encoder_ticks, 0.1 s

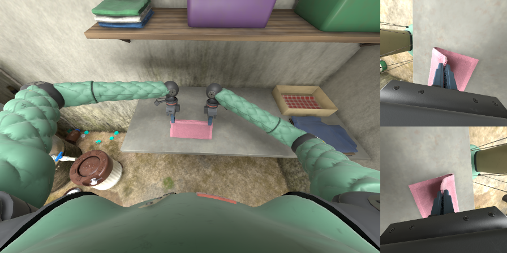R joints 41 36 -57 111 70 -109 -22, 608 -124 923, -30 2 -95, -95 7 30, 3. L joints 73 39 -96 109 87 -85 -25, 626 108 924, -29 2 -96, 95 -7 -29, 4. Torso joints 823. Base. Head 0 55. Camera 137 0 1570, 57 0 -82, 0 -100 0
2515,2460,1404,3316,2845,803,1798,3,2878,2495,956,3285,3039,1080,1769,4,823,0,0,2048,2048,2674

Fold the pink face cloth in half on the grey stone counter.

2555,2459,1364,3261,2913,816,1785,0,2874,2473,959,3226,3097,1051,1729,7,823,0,0,2048,2050,2673
